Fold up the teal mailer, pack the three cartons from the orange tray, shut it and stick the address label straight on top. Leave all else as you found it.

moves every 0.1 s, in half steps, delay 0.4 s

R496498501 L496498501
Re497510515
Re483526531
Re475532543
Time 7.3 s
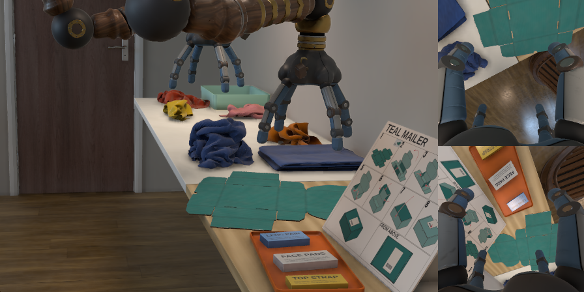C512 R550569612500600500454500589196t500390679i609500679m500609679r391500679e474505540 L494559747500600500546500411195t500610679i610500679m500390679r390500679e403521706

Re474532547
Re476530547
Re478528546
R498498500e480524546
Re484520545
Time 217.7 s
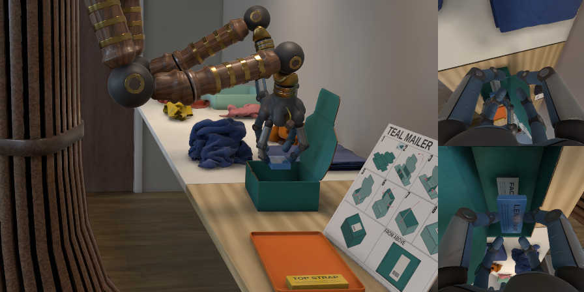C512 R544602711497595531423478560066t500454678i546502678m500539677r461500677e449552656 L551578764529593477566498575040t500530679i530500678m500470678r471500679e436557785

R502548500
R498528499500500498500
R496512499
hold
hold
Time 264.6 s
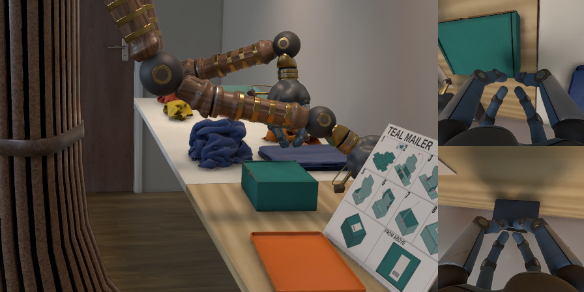C512 R625613668583555493538452579018t500480679i518500679m500517679r480500679e466545665 L556599737507597478425520564029t500524679i525500678m500476679r475500679e453555781

Rt500505500i499500499r506500499
Rt500500499r506500499
Rt500502498i494500497m501494497r504500497
R496490499t500506496i488500494m500488494r509500494
R494482499t500510495i482500491m500483491r514500491
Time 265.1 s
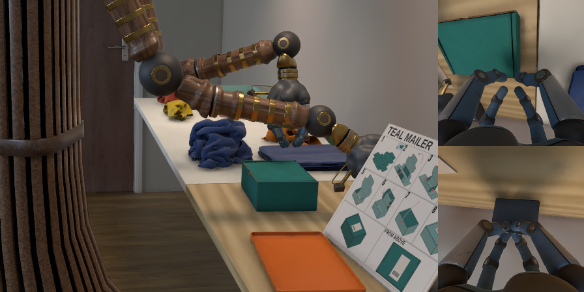C512 R625612668583555493538452579008t500486679i512500680m499513680r487500679e466545665 L556599737507597478425520563029t500524679i525500678m500476679r475500679e453555781

R491472498t500511494i482501489m500484491r515500491
R485462497i480502488
R479448497t500508496i478504487r513500492
R470446495t500506497i485502491m498489494r511499494
R458440497t500507496i483502490m498487492r512499492
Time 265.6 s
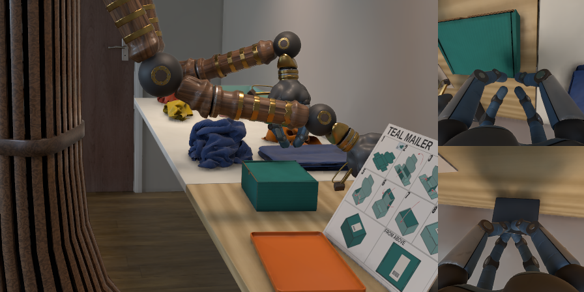C512 R625611668583556493538452579005t500487679i515498681m500511678r490500678e465545665 L556599737507597478425520563029t500524679i525500678m500476679r475500679e453555781

R446434506r513499492
R426456526500502500500
R409482540500504498500r513500492
R400496548500504498500
R401498550500504500500
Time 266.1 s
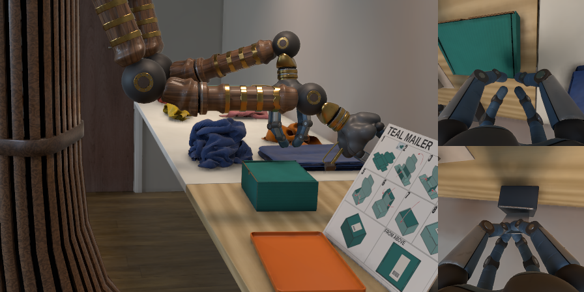C512 R616596668583555493538452579002t500489678i512498680m502510678r491500678e456550664 L556599737507597478425520564029t500524679i525500678m500476679r475500679e453555781

R403500549500504500500
R403500549500504498500
R401498550500504498500
R401496550500504500500
R401498550500504500500
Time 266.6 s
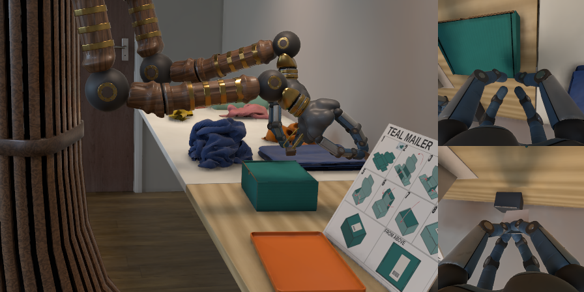C512 R592592679583555491541452578001t500489678i512498680m502509678r491500678e433556667 L556599737507597478425520564029t500524679i525500678m500476679r475500679e453555781

R402498548
R403502549500504500500
R401506550
R400512548498504500500
R408514544
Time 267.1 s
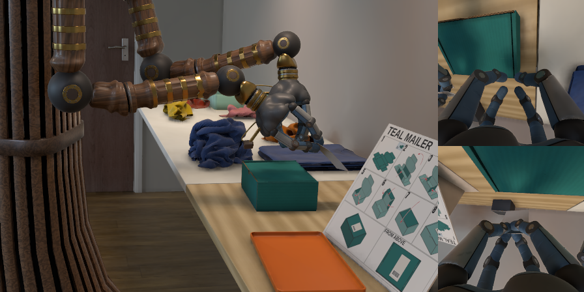C512 R565591693583555488543452576001t500489678i512498680m502509678r491500678e410558669 L556599737507597478425520564029t500524679i525500678m500476679r475500679e453555781

R445508527
R482502510
hold
hold
hold
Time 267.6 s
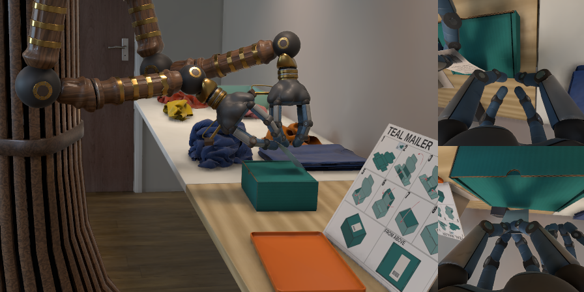C512 R540593706582555486545453576001t500489678i512498680m502509678r491500678e390556668 L556599737507597478425520564029t500524679i525500678m500476679r475500679e454555781

hold
R496500499t499507496r514501491
hold
hold
hold
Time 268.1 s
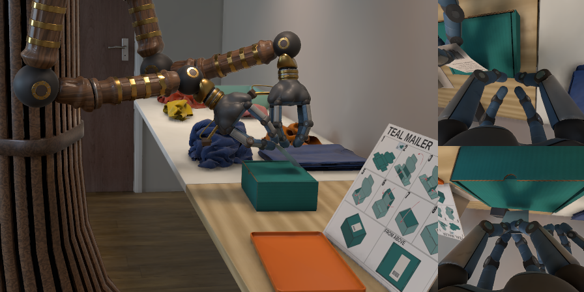C512 R539593706582555486545453576001t500489678i512498680m502509678r491500678e389555668 L556599737507597478425520564029t500524679i525500678m500476679r475500679e454555781

R501502498508506500500t499506496
R503506497517510502500
R504508499519510504500t499506496
R501512498517510504500t499507497r513500493
R489524496t499507497
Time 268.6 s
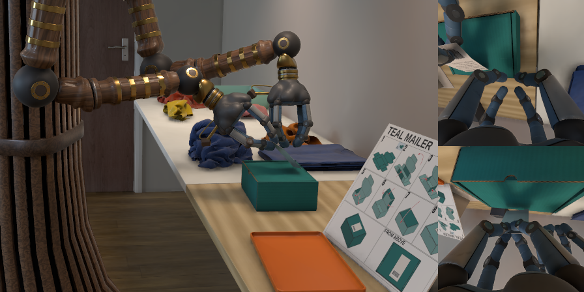C512 R539594706582556486546452575001t500489678i512498680m502510678r491500677e389555668 L556599737507597478425520564029t500524679i525500678m500476679r475500679e454555781

R479534497t499507496r513500492 L499500494
R479532497501500506500t499507496 L502502465503502503500
R485524497500498510500t499507496 L509506432504502507500
R491516498498498511500t499507496 L511510417504500509500
R496510499498498511500 L511510417504502509500
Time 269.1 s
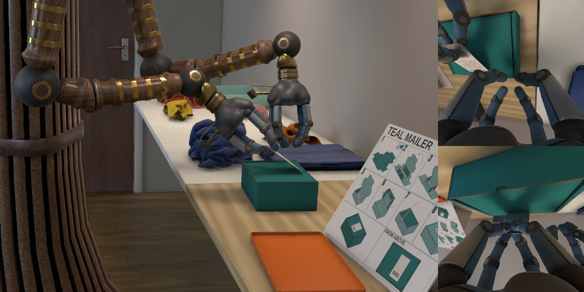C512 R539599705579559487553444564002t500489678i512497680m502509677r491500678e390555669 L556599737507597478425520563029t500524679i525500678m500476679r475500679e454555781

R498504499 L510508420502502510500
L509510424502500508500
R496498501t499507497 L502518446501500504500
Rt499506497 L495526470500500502500
Rt499506497 L493524487
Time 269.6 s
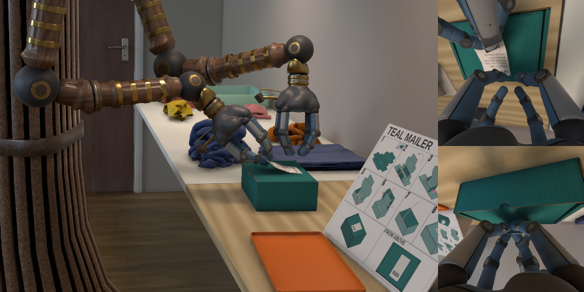C512 R536604705574566488556449565002t500489678i512497680m502509677r491500678e389555668 L559602718499598482425512565029t500524679i525500678m500476679r475500679e465551776

Rt499506496 L498518499
L499514502
L499510502
Lt500501500
hold
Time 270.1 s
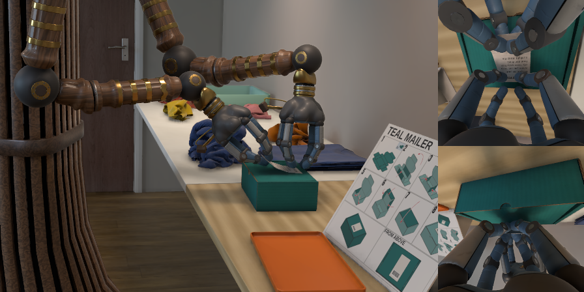C512 R536604705574566488556449565001t500489678i512497680m502509677r491500678e389555668 L559608707495598483425508565029t500524679i525500678m500476679r475500679e472548770

Lr498500502
Rt499506497r514500491 Lt500502501
Lt500503501r497500503
Lr496500503
hold
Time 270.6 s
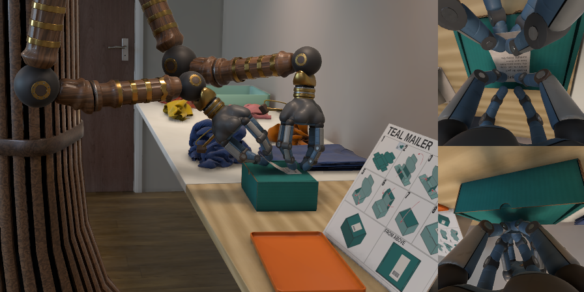C512 R536605705574566488556449565002t500488678i512497680m502509677r491500678e389555668 L559609707496599483425508565028t500523678i525500678m500476679r477500677e472548770

R500500498 Lt500503501r495499503
L494508499t500503501r494499503
Lt500502502r494499504
Lt500502502r493499504
hold
Rt499503498i491501495m499493496r507500495 Lr492499504
Rt500499500i499500500m500499500r501500500
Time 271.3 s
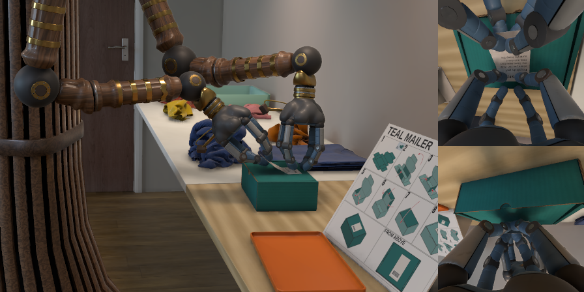C512 R536605705574566488556449565002t500489678i512497680m502509677r491500677e389555668 L559608707496599483425508565029t500525678i525500678m500476679r478500678e472548770

Ri501500500m500501500r499500500 Lr491499504
Rt500498500i502500500m500502500r499500500
R500498500t500498500i502501500m499502500r498500500 Lr490499504
Rt500497500i503501500m499502500r497500500 Lt500503501
Rt500489501i510502500m499509500r491500500 Lr490499504
Rt500483501i515503500m498515501r485500501 Lr490499504
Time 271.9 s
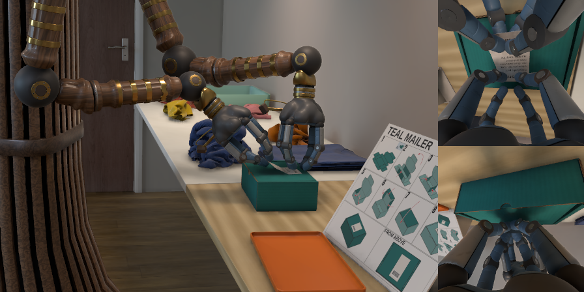C512 R536605705574566488556449565004t500487678i513496680m503511678r489500678e389555668 L559608707496599483425508565029t500524679i525500678m500476679r477500678e472548770

Rt500479501i515504500m498514501r486500501 Lr489498504
Rt500478503i517505502m499510501
Rt500479504i518509504 Lr490499504
Rt500481506i520513506m500502500r498500500
Rt500492504i506512504m500494498r505500498 Lr490498505
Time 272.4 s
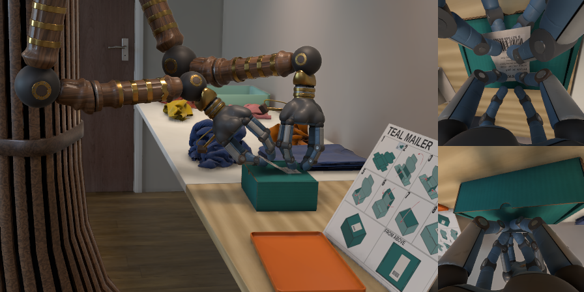C512 R536605705574566488556449565021t500481675i516493676m501522678r478500678e390555668 L559608707496599483425508565030t500525679i525500678m500476679r476500678e472548770

Rt500510498i489504496m500485493r514500493 Lt500502501
Rt500523491i472499486m500475486r524500486
Rt500500501i503499501m500506502r494500502 Lt500501501r489498505
R494500499t500497504
R485500497t500496503i504501503m499505504r495499504
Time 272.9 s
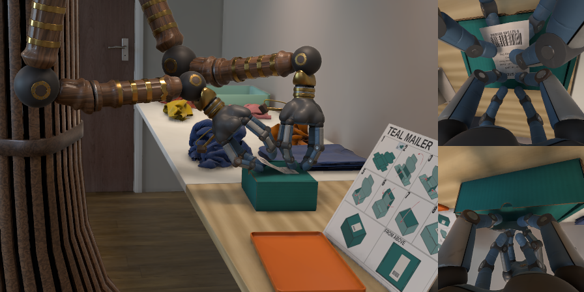C512 R536604705574566488556449565044t500462678i529501678m500525678r474500678e390555668 L559608707496599483425508565030t500525679i525500678m500476679r476500678e472548770

R475498500t500509496i489502495m499486494r514499494 Lt500501501
R469498499t500500501i505501503m500505502r496500502
R460498495i510500504e460488503
R447494492 Lr488498505
R439484484 L496500501r488498506
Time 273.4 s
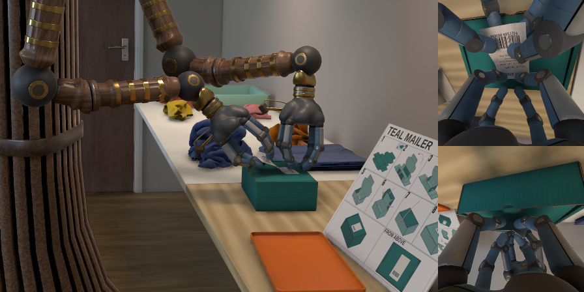C512 R534604704574566488556449565031t500472677i522500676m500522677r477500676e388555668 L559608707496599484425508565029t500525679i525500678m500476679r476500678e472548770

R436472472502496500500 L496482501499502502500
R454468451502492501500 L481470498499500504500r489499505
R485472427503486503500 L455474494497500507500t500499499r499501500
R508476412503482505500 L434486491498500509500r508502496
R516476410505480505500 L430494490500500508500r509501495
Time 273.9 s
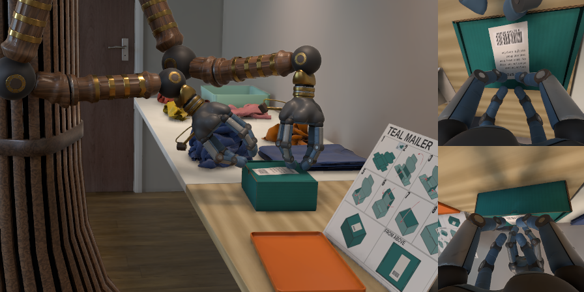C512 R520602701574566488556449565038t500471679i529500679m500529679r472500679e375551668 L558607707495598483425507566030t500526680i525500678m500476679r473499680e472547770

R516478412505480505500 L439506492499500506500r507501496
R518478412503480505500 L455522494499500504500
R519480413503482505500 L475526498499500504500
R519480413505482505500 L490520500r501500500
R513484433503486503500 L499514502
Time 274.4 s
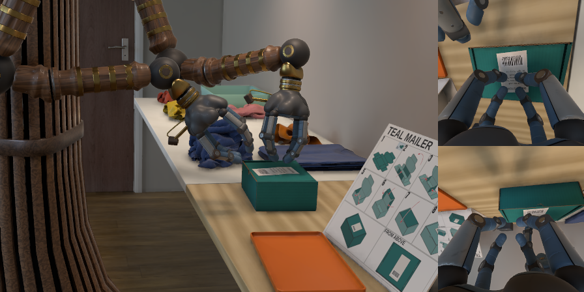C512 R518595680572569503547448571039t500471679i529500679m500529679r472500679e366547657 L544603705489598482424503565029t500525679i525500678m500476679r473500680e465550771

R504490472 L499512502
R499496496500498500500 L499508502
L497506503
L497490503r496500503
L497464503r495500503
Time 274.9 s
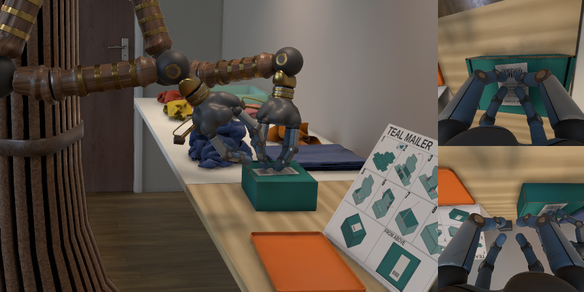C512 R523590659568572517537447576039t500471679i529500679m500529679r471500679e371547646 L540609704487598482424502565029t500525679i525500678m500476679r477500678e461552772

L494448520499500496500
L486452553498500492500r499500500
L477466579496500491500r501500499
L472476593496500491500
L471482597495500489500
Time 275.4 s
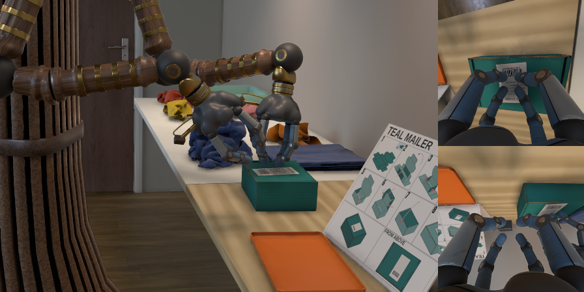C512 R523590659567572517537447576039t500471679i529500679m500529679r471500679e371547645 L540604705488598482424503565029t500525679i525500678m500476679r475500679e461552772

L473486597495500489500
L473486597495500489500
L473484597495500489500
L478488575498500492500
L488496536
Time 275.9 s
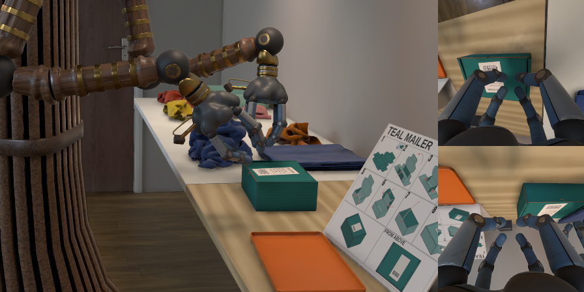C512 R523590659567572517537447576039t500471679i529500679m500529679r471500679e371547645 L534596728498597477425513565029t500525679i525500678m500476679r475500679e445556780

L496500509502500500500
hold
hold
L506506457
R497498503 L513514417502500500500
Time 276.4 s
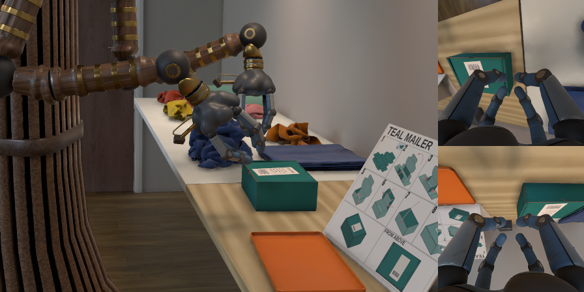C512 R522590659567572517537447576039t500471679i529500679m500529679r471500679e371547645 L530593745505597474426521564029t500525679i525500678m500476679r475500679e430558784

L517516404
L516514402501498498500
L516514402501498498500
L515516404501500498500
L514518409501500498500
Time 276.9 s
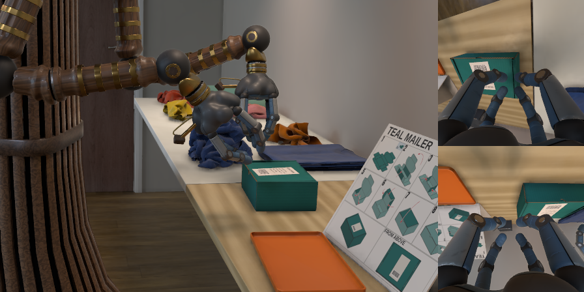C512 R523590660567572517537447576039t500471679i529500679m500529679r471500679e371547645 L532596733505597476426519565029t500525679i525500678m500476679r475500679e434558783

L512522419
L509530442
L505536468
L499530488
L498518499
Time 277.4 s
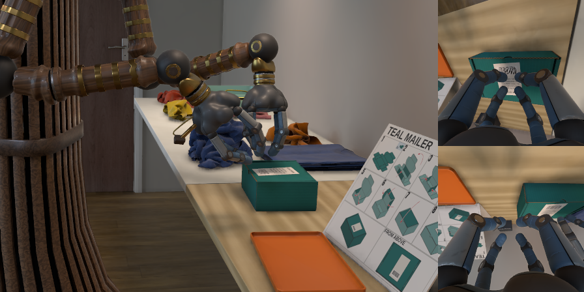C512 R523590659567572517537447576039t500471679i529500679m500529679r471500679e371547645 L536601707506598479426518565029t500525679i525500678m500476679r475500679e446556778

L499512502500500498500
L499510502
L499508502
hold
hold
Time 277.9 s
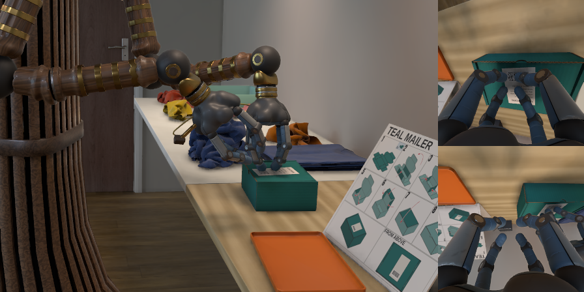C512 R523590659567572517537447576039t500471679i529500679m500529679r471500679e371547645 L538608700506597478426519565029t500525679i525500678m500476679r475500679e449555775

L505490503498500500500t500503501
L513476503499500502500t500503502
L529478508498500509500t500501501
L542490511499500513500
L542504513499500513500
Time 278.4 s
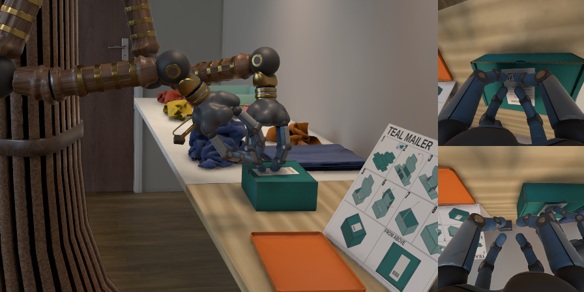C512 R523590659567572517537447576039t500471679i529500679m500529679r471500679e371547645 L537609700506598479426518565028t500523678i525500678m500476679r476500678e449555775

L531510509498500509500
L514512507499500504500
L503510503
L498508500
L496508501r499500501
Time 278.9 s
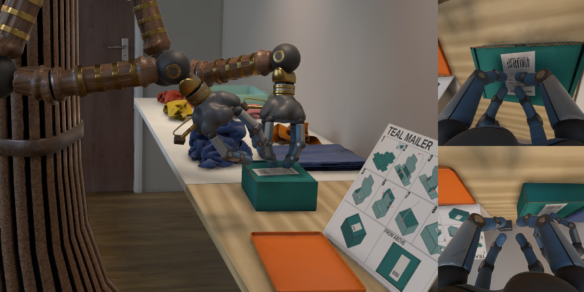C512 R523590659567572517537447576039t500471679i529500679m500529679r471500679e371547645 L547607702497597478424512564030t500525679i525500678m500476679r476500678e460552773

Lt500499499
L498508500
L498508500r497501502
hold
L494502501t500501501r495500503
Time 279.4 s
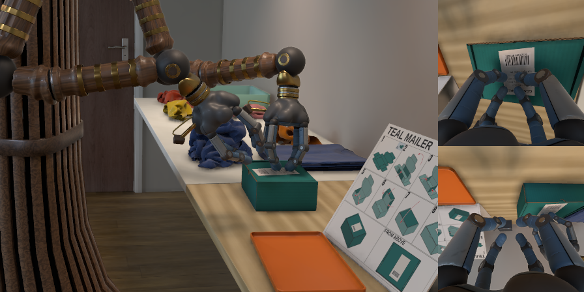C512 R522590659568572517537447576039t500471679i529500679m500529679r471500679e371547645 L548608703496597478424512564029t500525679i525500678m500476679r477499678e462551772

L494478501
L490452511498500499500r495501503
L479446542496500493500r499500500
L464460574497500488500r501500499
L456474592497500486500
L453482599495500487500r501500499
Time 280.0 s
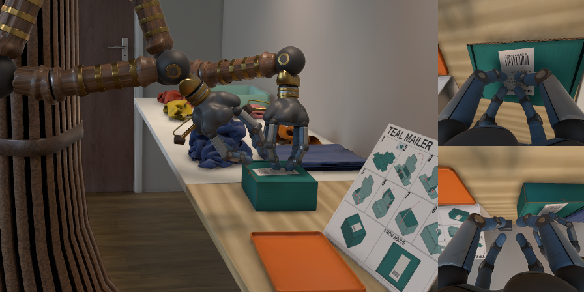C512 R523590659567572517537447576039t500471679i529500679m500529679r471500679e371547645 L548607703496597478424512564029t500525679i525500678m500476679r475500679e462551772

L454484601495500487500
L456486601496502484500
L456486601496500484500
L458486594497500486500
L472492558500500492500
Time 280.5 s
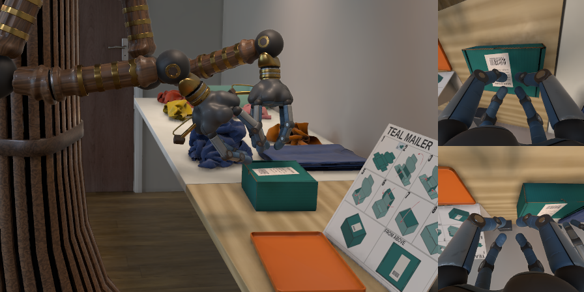C512 R522590660567572517537447576039t500471679i529500679m500529679r471500679e371547645 L540597722507596474426522564029t500525679i525500678m500476679r475500679e443557780

hold
L499500502
hold
hold
hold
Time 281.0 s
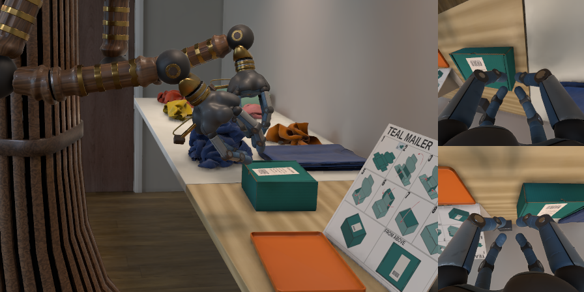C512 R522590660568572517537447576039t500471679i529500679m500529679r471500679e371547645 L530593745519594470430534563029t500525679i525500678m500476679r475500679e419558785

hold
L496498501
hold
hold
hold
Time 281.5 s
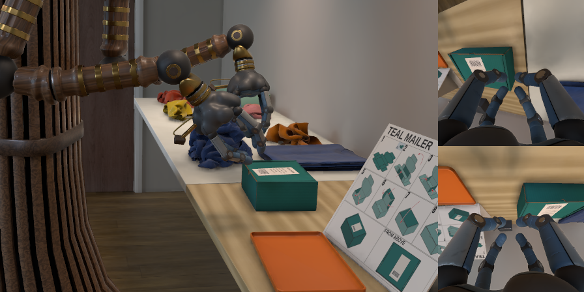C512 R523590659567572517537447576039t500471679i529500679m500529679r471500679e371547645 L530593745518594471430533563029t500525679i525500678m500476679r475500679e419558785

hold
hold
hold
hold
hold
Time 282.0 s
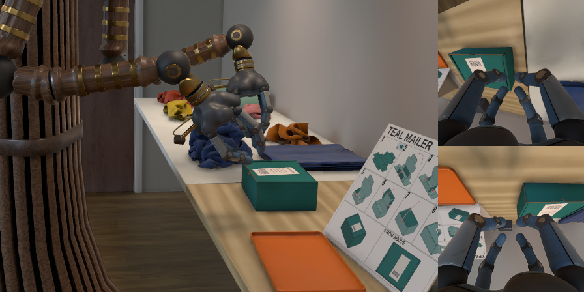C512 R523590659567572517537447576039t500471679i529500679m500529679r471500679e371547645 L530593745518594471430533563029t500525679i525500678m500476679r475500679e419558785

hold
hold
hold
hold
hold
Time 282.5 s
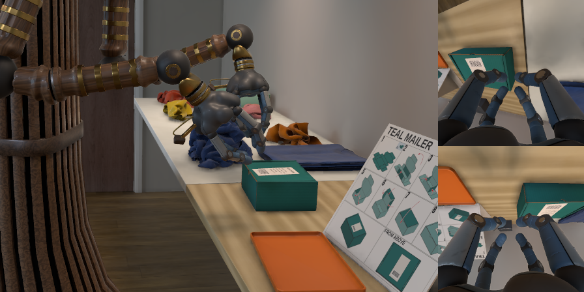C512 R523590660567572517537447576039t500471679i529500679m500529679r471500679e371547645 L530593745518594471430533563029t500525679i525500678m500476679r475500679e419558785

done
